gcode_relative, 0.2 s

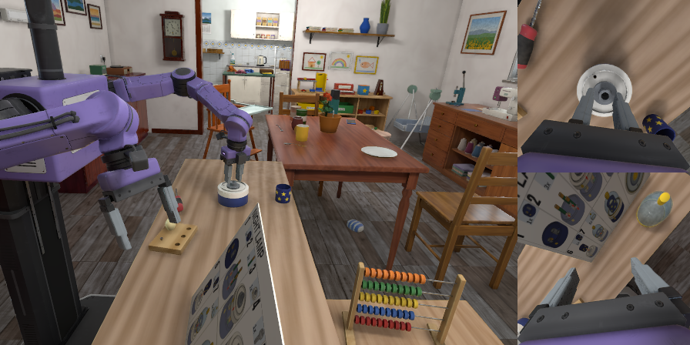R 447 -413 1002, 31 -15 -94, -63 -77 -9, 94. L 550 151 873, -8 11 -99, 81 59 0, 35. Base. Camera 643 -925 1328, 0 93 -37, 100 2 5

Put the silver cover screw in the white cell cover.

T2 G91 G1 X-21.3 Y-35.9 Z6.0 A-1.6 B-0.1 C-5.6 S35.4
